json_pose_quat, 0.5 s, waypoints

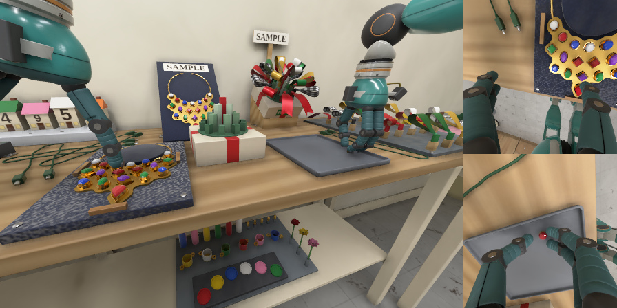R 482 -418 877, 0 0 -100, -97 22 0, 20, tips 0 -19 146, 12 18 146, -12 18 146. L 445 146 933, 0 25 -97, 2 -97 -25, 126, tips 0 75 146, 12 -74 147, -12 -74 147. Base. Head -16 23. Camera 193 -26 1009, 89 -26 -38, -28 -96 0
{"right": {"position": [0.482, -0.418, 0.877], "rotation": [0.001, -0.623, 0.782, -0.003], "gripper": 0.020, "thumb": [0.000, -0.019, 0.146], "index": [0.012, 0.018, 0.146], "middle": [-0.012, 0.018, 0.146]}, "left": {"position": [0.445, 0.146, 0.933], "rotation": [0.128, -0.992, -0.011, 0.000], "gripper": 0.126, "thumb": [0.000, 0.075, 0.146], "index": [0.012, -0.074, 0.147], "middle": [-0.012, -0.074, 0.147]}, "base": [0.000, 0.000, 0.000], "head": [-0.281, 0.393]}

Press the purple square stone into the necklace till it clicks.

{"right": {"position": [0.482, -0.418, 0.869], "thumb": [0.000, -0.018, 0.145], "index": [0.012, 0.017, 0.146], "middle": [-0.012, 0.017, 0.146]}, "left": {"position": [0.446, 0.146, 0.931], "thumb": [0.000, 0.075, 0.145]}}
